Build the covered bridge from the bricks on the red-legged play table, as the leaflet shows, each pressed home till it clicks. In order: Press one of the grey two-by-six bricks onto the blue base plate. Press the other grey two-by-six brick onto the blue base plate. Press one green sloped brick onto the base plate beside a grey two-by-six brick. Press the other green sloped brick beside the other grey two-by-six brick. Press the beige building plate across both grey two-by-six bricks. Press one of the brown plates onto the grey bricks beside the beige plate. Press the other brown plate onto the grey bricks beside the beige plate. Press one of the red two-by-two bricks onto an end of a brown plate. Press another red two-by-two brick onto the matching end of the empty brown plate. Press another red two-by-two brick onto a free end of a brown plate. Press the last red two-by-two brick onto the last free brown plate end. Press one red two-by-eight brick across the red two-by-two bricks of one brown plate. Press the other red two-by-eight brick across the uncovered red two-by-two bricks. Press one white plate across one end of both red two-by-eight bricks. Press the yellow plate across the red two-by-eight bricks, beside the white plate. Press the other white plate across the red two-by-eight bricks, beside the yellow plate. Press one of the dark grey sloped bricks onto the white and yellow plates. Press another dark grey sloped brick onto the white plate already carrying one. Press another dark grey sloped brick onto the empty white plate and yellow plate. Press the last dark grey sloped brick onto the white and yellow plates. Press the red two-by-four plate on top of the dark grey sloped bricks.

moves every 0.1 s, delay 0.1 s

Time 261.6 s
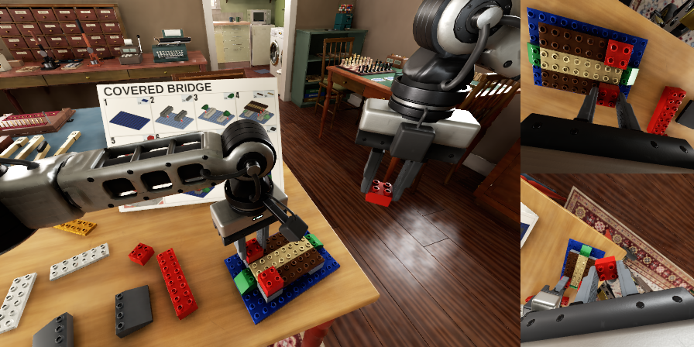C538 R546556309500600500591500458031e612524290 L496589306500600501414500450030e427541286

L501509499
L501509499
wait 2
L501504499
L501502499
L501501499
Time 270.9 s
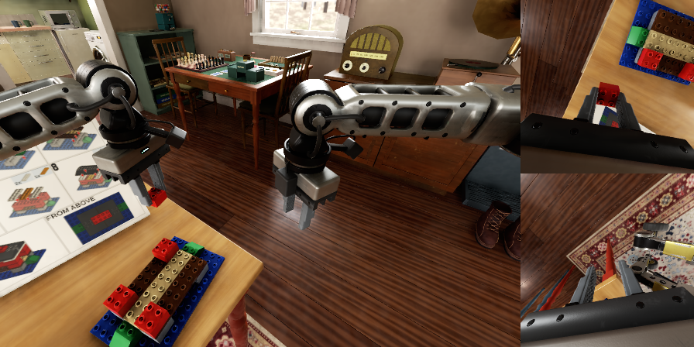C538 R518581318500600500550500414039e590527309 L446577329500600500465500406030e400533274

B501500415
B501500416
B501500417
B501500420
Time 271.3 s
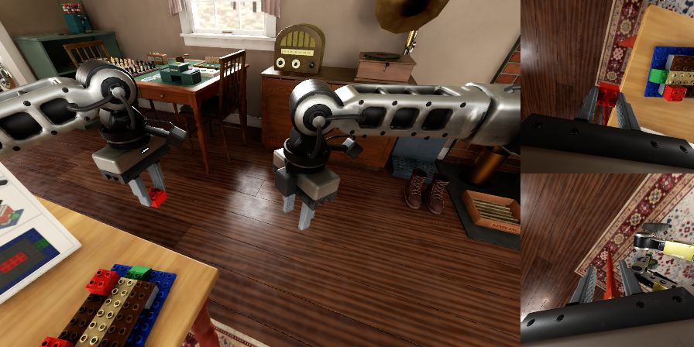C538 R518581318500600500550500414039e587527312 L446577329500600500465500406030e399533271

B501500423
B501500427
B501500431
B501500435
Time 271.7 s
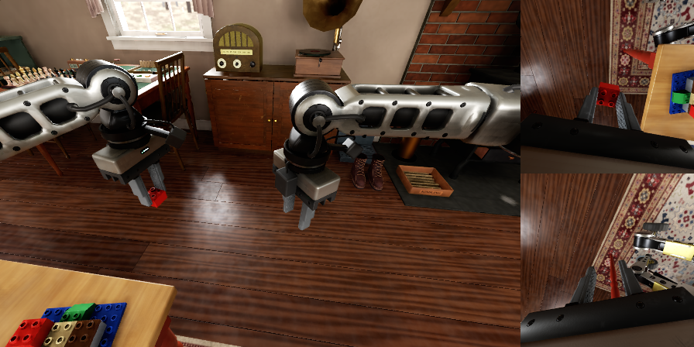C538 R518581318500600500550500414039e587527311 L446577329500600500465500406030e399533271

B500499440
B500499447
B500500453
R499500500 L499500500 B501501459
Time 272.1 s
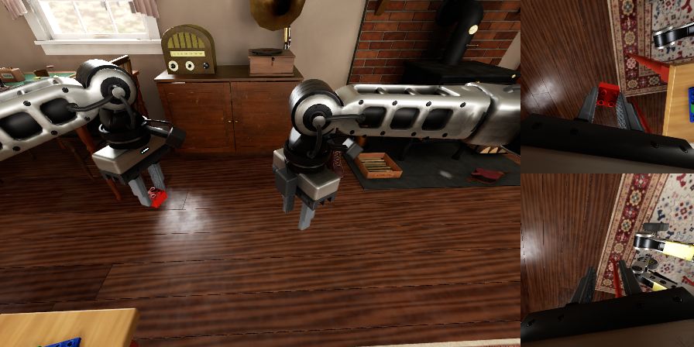C538 R518581318500600500550500414039e588527311 L446576329500600500465500406030e399533272

B501500466
B500500474
B500500481
L499500499 B500500488
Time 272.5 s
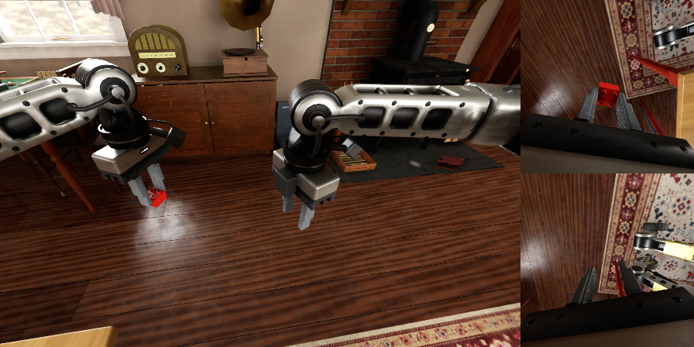C538 R518581318500600500550500414039e589527310 L446576329500600500465500406030e400533274

R499500500 B499500495
B492500494
B479500487
B465501477
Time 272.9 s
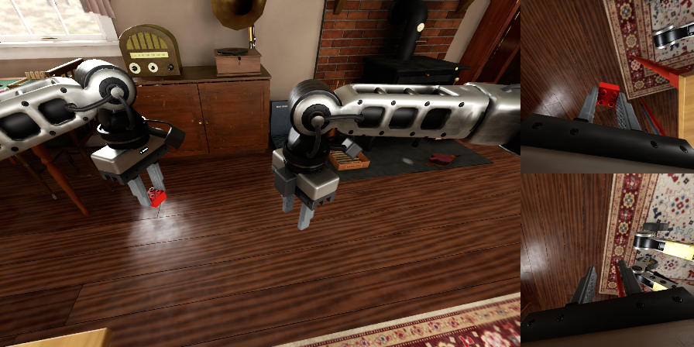C539 R518581318500600500550500414039e589527311 L446577328500600500465500406030e400533274

B453501469
B444502463
B439502460
B438502459
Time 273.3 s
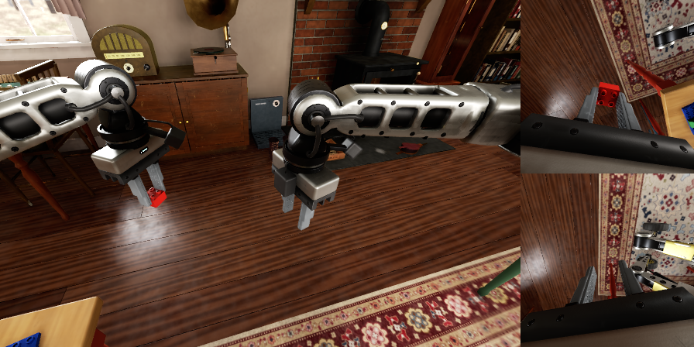C538 R517581318500600500550500414039e589527310 L446577328500600500465500406030e400533274

R500500500 B441502460
B447502464
B455502470
B467501478
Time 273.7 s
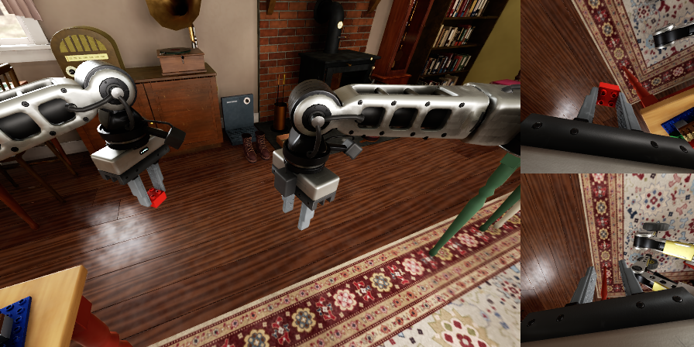C538 R517581318500600500550501414039e588527313 L446576329500600500465500406030e399533275

B481500487
R499501501 L499501501 B494500498
B499500510
B498500524
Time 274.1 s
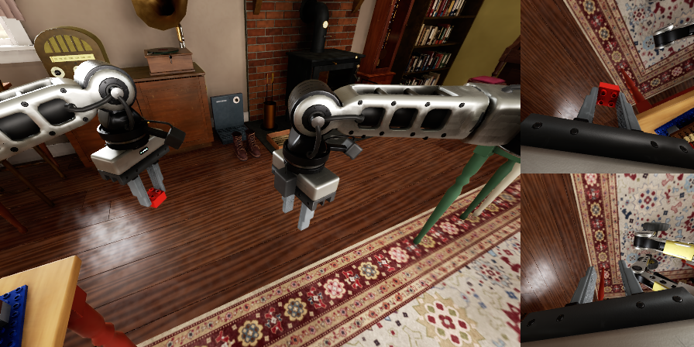C538 R517581318500600500550501414039e590527309 L446576328500600500465500406030e400533274

B494500537
R499500500 L499499499 B491500549
B489499559
B487499567
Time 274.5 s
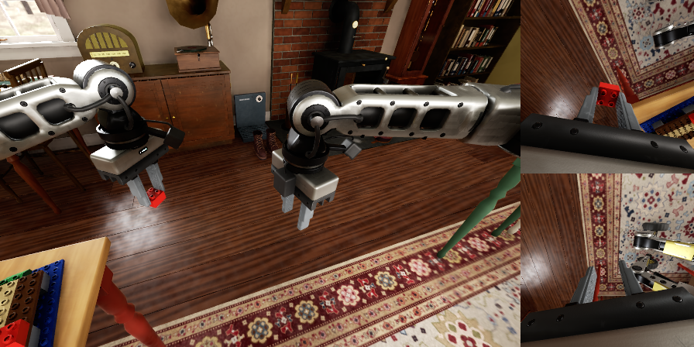C538 R517581318500600500550500414039e591527308 L445576328500600500465500406030e401533276

L500500500 B487499572
B487499575
R499500500500499500500 B487499576
L500500499 B487499573
